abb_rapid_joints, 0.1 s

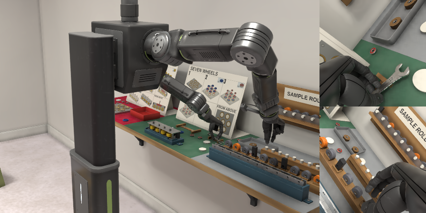R joints -19 102 -21 119 41 -16 49, 401 -380 151, 0 0 -100, 96 29 0, 16, tips 12 25 104, 20 54 105, 5 54 106, -8 33 55, -18 33 50. L joints 58 21 -100 83 21 -50 75, 521 11 19, 0 0 -100, -96 30 0, 7, tips 13 -29 104, 19 -49 105, 5 -49 105, -8 -35 48, -17 -32 45. Torso joints 824. Base. Camera -706 -1219 640, 57 78 -27, 81 -59 1
T_ROB_R: MoveAbsJ [-19.5,101.8,-21.1,119.2,41.3,-16.4,49.3], vmax, fine, tool0;
T_ROB_R: g_MoveTo 16.3;
T_ROB_R: Set_thumb [12.3,25.0,104.3];
T_ROB_R: Set_index [20.1,53.7,105.4];
T_ROB_R: Set_middle [5.0,54.1,105.7];
T_ROB_R: Set_ring [-8.3,33.5,55.4];
T_ROB_R: Set_little [-18.0,33.1,50.2];
T_ROB_L: MoveAbsJ [58.1,20.7,-99.9,83.0,21.5,-50.4,74.9], vmax, fine, tool0;
T_ROB_L: g_MoveTo 7.0;
T_ROB_L: Set_thumb [12.7,-29.2,104.3];
T_ROB_L: Set_index [19.5,-48.5,104.9];
T_ROB_L: Set_middle [4.8,-49.1,105.0];
T_ROB_L: Set_ring [-7.9,-34.6,47.7];
T_ROB_L: Set_little [-17.2,-31.8,45.3];
Set_torso [823.8];
Set_base [0.0,0.0,0.0];

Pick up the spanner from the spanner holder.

T_ROB_R: MoveAbsJ [-19.3,101.7,-21.2,119.3,41.2,-16.5,49.4], vmax, fine, tool0;
T_ROB_R: g_MoveTo 16.4;
T_ROB_R: Set_thumb [12.3,24.6,104.4];
T_ROB_R: Set_index [20.1,53.8,105.3];
T_ROB_R: Set_middle [5.0,54.2,105.7];
T_ROB_R: Set_ring [-8.3,33.4,55.3];
T_ROB_R: Set_little [-17.8,33.1,50.3];
T_ROB_L: MoveAbsJ [58.9,25.4,-100.1,88.9,21.4,-51.1,74.3], vmax, fine, tool0;
T_ROB_L: g_MoveTo 0.5;
T_ROB_L: Set_thumb [13.6,-36.7,102.2];
T_ROB_L: Set_index [19.2,-44.6,104.4];
T_ROB_L: Set_middle [4.7,-45.9,102.9];
T_ROB_L: Set_ring [-8.8,-34.5,48.2];
T_ROB_L: Set_little [-16.9,-31.6,46.0];
Set_base [0.0,0.1,0.0];
